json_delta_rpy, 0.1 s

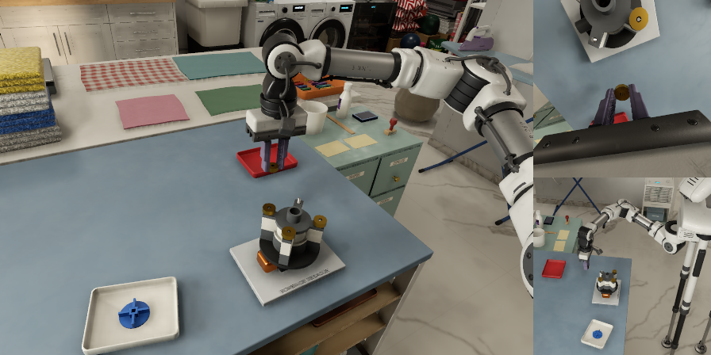R 706 168 173, -2 0 -100, 8 100 -1, 23. Base. Camera 189 476 582, 70 -40 -60, -45 -89 7

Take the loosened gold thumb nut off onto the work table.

{"arm": {"position": {"x": 16.6, "y": 3.9, "z": -8.7}, "rotation": {"roll": 0.1, "pitch": -0.1, "yaw": -10.9}, "grip": 0.00}}
